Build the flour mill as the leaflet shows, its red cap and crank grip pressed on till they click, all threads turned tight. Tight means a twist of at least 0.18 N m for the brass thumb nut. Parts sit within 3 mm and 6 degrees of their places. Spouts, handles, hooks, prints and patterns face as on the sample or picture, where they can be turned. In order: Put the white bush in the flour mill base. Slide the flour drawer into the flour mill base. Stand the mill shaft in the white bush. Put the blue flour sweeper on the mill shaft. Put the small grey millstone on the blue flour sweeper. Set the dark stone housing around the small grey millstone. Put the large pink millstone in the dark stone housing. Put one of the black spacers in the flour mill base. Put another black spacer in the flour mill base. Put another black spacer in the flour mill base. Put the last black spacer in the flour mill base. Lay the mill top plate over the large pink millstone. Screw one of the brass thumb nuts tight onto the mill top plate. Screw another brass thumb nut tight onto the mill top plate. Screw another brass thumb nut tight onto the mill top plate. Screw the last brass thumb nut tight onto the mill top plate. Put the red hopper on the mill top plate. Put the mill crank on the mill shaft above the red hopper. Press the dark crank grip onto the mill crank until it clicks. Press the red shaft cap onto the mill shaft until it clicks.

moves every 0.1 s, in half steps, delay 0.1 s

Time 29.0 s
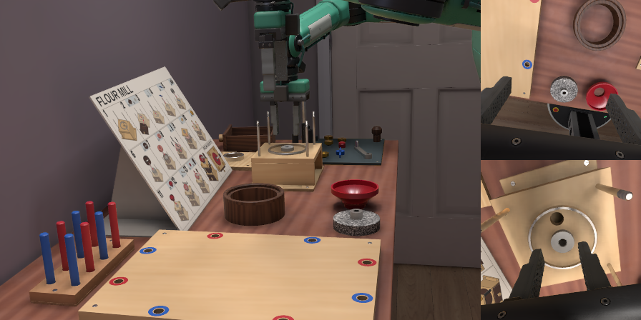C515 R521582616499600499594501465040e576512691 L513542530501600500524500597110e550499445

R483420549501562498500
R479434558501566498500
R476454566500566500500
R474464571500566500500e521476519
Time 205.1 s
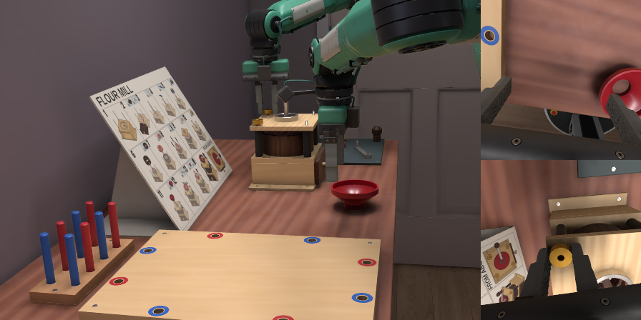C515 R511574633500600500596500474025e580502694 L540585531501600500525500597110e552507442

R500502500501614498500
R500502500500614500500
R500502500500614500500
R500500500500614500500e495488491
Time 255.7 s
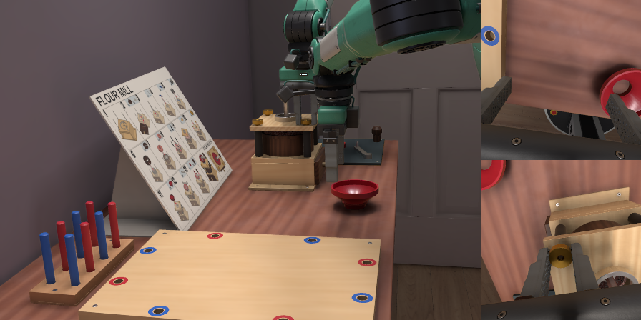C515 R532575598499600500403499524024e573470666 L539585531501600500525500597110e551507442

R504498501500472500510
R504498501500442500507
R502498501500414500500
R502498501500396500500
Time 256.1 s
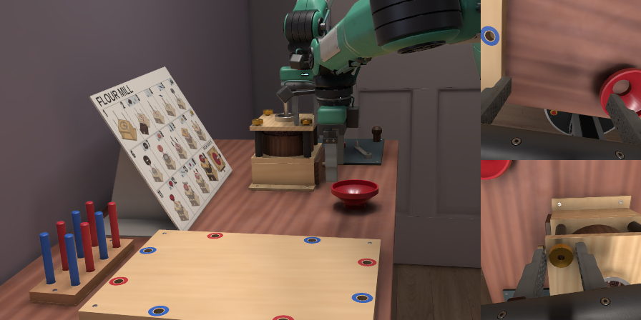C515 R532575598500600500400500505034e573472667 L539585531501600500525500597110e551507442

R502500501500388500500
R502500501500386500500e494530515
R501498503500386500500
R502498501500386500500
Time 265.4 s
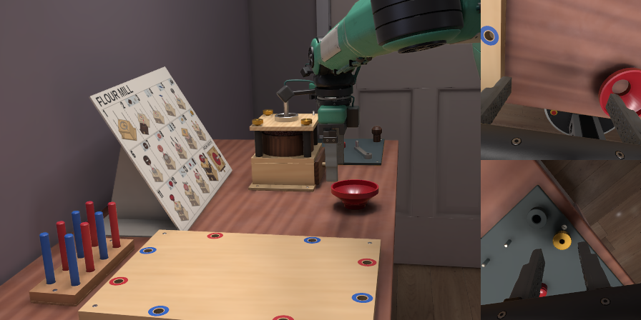C515 R558599702500600500570500571039e640508729 L540585531501600500525500597110e552507442

R501498498
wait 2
R503506499
R505516498
R507532498
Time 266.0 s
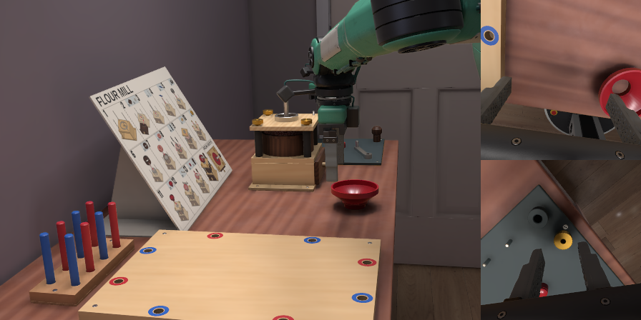C515 R558600702500600500570500571039e640509729 L540585531501600500525500597110e552507442

R506546500e489524500
R504544500502500501500
R503532499
R503514499
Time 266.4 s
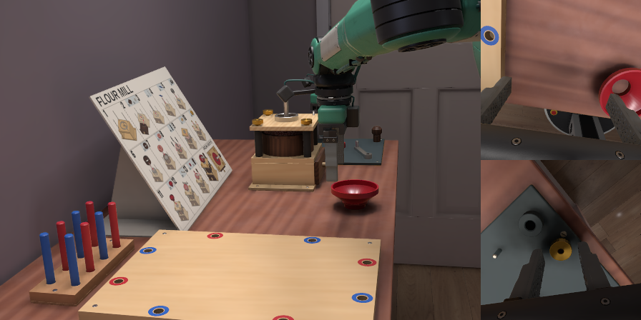C515 R558608702500600500570500571039e638512729 L539585531501600500525500597110e551506442

hold
hold
R501498498499500502461
hold
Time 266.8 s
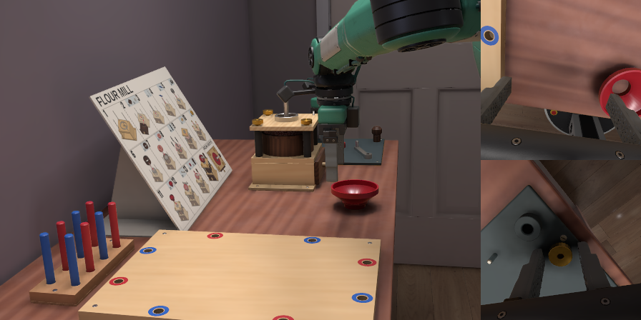C515 R559610702500600501570500571039e638513729 L540585531501600500525500597110e551506442

R503498499500500500500
hold
hold
hold
R501486498
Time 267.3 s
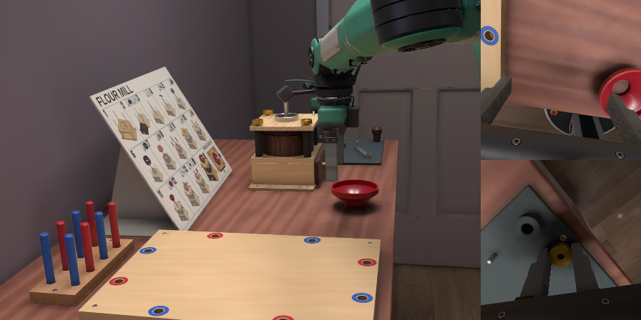C515 R559610702499600500570500571024e638513729 L539585531501600500525500597110e551506442

R501474498500498500500
R498468493500490500500
R499466487500480500500
R494462472500472500500
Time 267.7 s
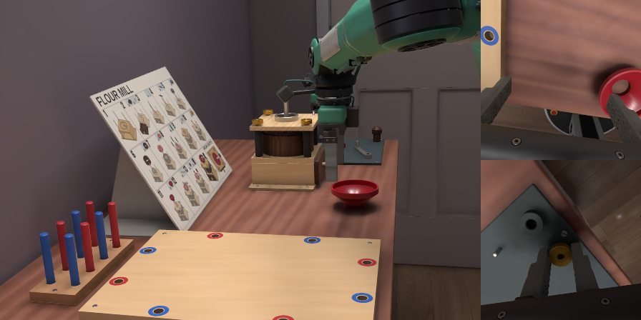C515 R558606701499600500568500574024e639512729 L540585531501600500525500597110e551506442

R491460458500466500500
R488458444500460500500
R486456437500460500500
R485454434500462500500e461480491
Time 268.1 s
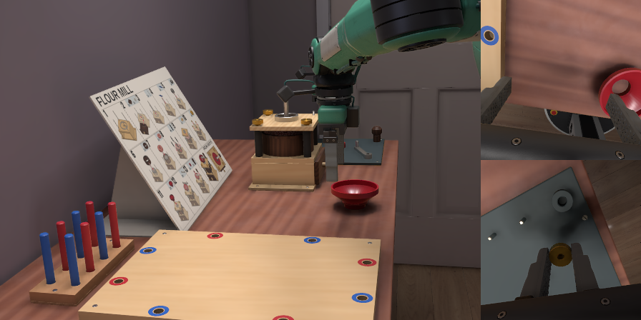C515 R556598693499600500548500588024e637510728 L540585531501600500525500597110e551506442

R485452429500462500500e452474485
R484454427500462500500
R483456424500462500500
R483454424500460500500
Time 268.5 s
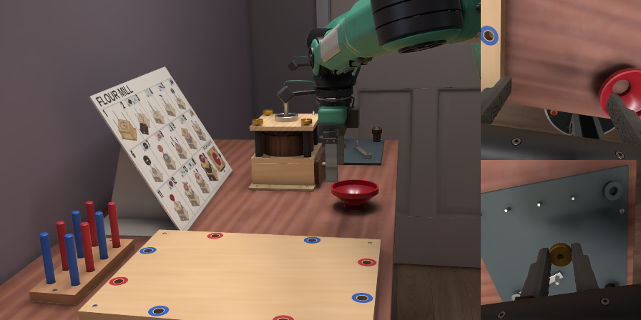C515 R553589679499600501522499598024e628505726 L540585531501600500525500597110e552507442

R483456424500460500500
R483458424498462499500
R481460422498462499500e437474469
R481462422500462500500e438472467
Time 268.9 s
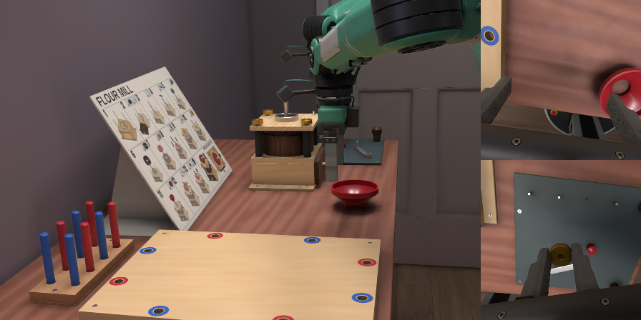C515 R549580663499600500493500600024e617501722 L539585531501600500525500597110e552507442

R483464422500462500500e440476466
R485468423500462500500e443480465
R483468424499462502500
R484474427499462502500
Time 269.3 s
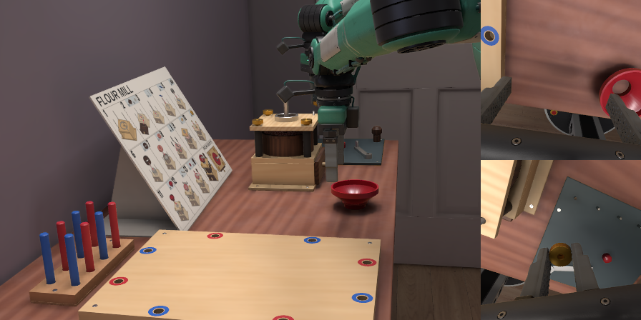C515 R544573646500600501465499594024e604496714 L539585531501600500525500597110e551507442

R485478429500462500500
R486484437500464500500
R488488448498470499500
R492492465498480499500
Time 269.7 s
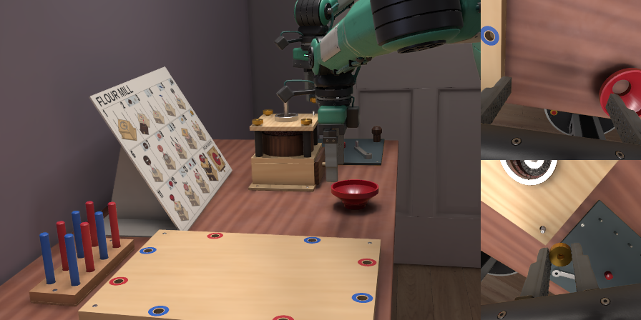C515 R541568631499600501441499580024e593494706 L539585531501600500525500597110e551507442

R497496480499488502500
R499498491499494502500
hold
R502498501
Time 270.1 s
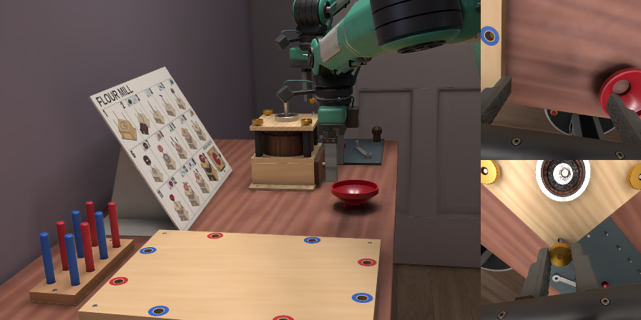C515 R539567626499600500432500573024e589494702 L539585531501600500525500597110e552507442

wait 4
R503500503
Re499494497
hold
hold
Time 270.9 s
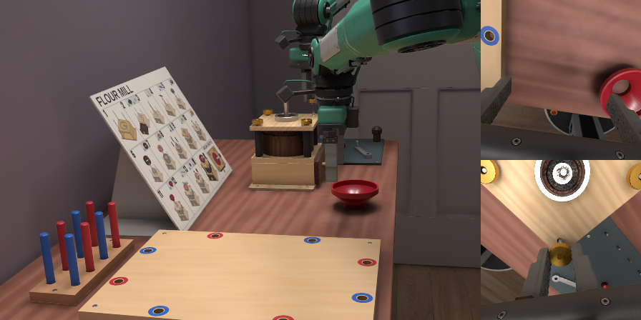C515 R539568626499600500432500573024e590493702 L539585531501600500525500597110e552507442

hold
R502508501
R502520501
R502524501
R502522501
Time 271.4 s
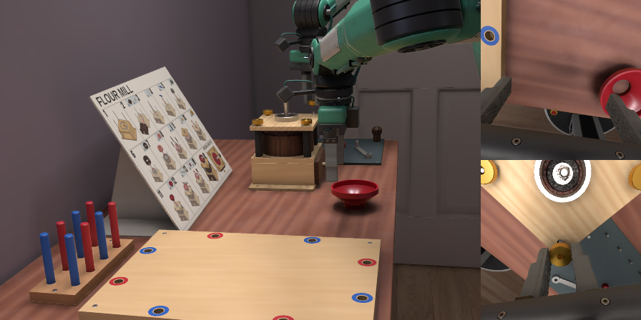C515 R539570626499600500432500573024e589494702 L539585531501600500525500597110e551507442

R504518501
R504514501502500501500
hold
R502502501
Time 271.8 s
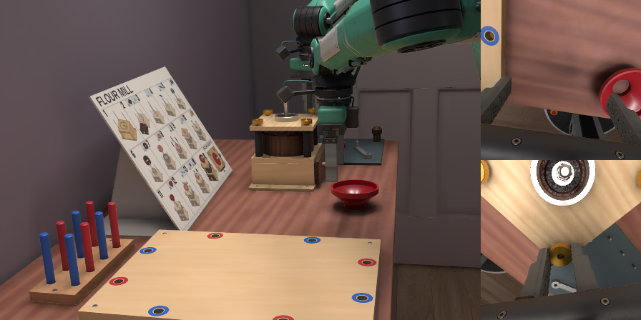C515 R539574626499600500432499573024e588496702 L539585531501600500525500597110e552506442

hold
hold
R502502501500528500500
R504502501500558500500
R504502501500586500500e499494497
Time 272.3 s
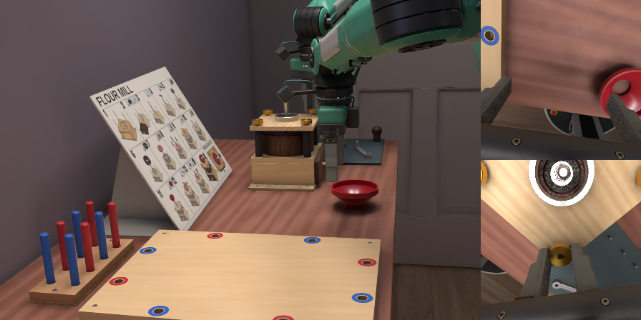C515 R539574626499600500437499578024e588496702 L539585531501600500525500597110e551506442

R502502501500604500500
R502502501500612500500
R501502503500614500500e499492497
R501502503500614500500
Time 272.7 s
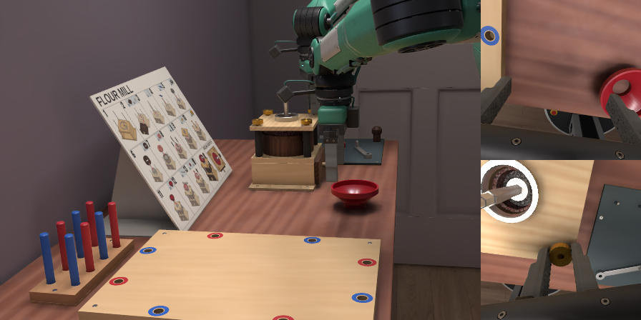C515 R539574626499600500503500600024e588495702 L540585531501600500525500597110e551507442

R503502503500614500500
R503502503500616500500e498490495
R503502503500614500500
R503502503500614500500
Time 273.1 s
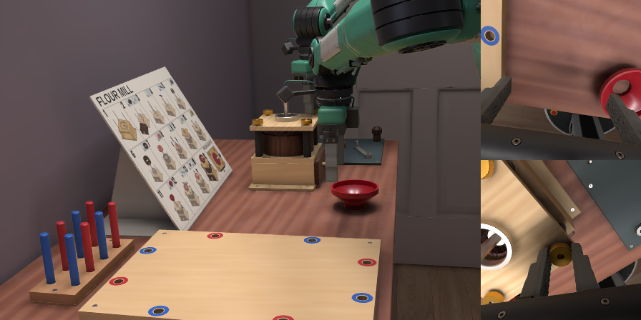C515 R539574626499600500576500565024e588493701 L539585531501600500525500597110e552507442

R503502503500616500500e498492495
R503502503500616500500
R503502503500616500500
R503502503500614500500e498488495
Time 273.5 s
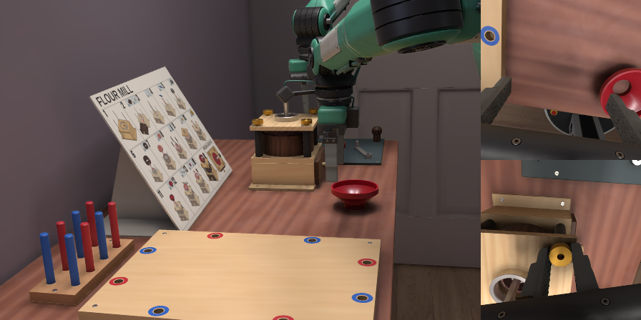C515 R539574625499600500599501488024e588490700 L539585531501600500525500597110e551507442

R505502504500616500500
R505502504500616500500
R505502504500614500500e497488490
R505502504500614500500
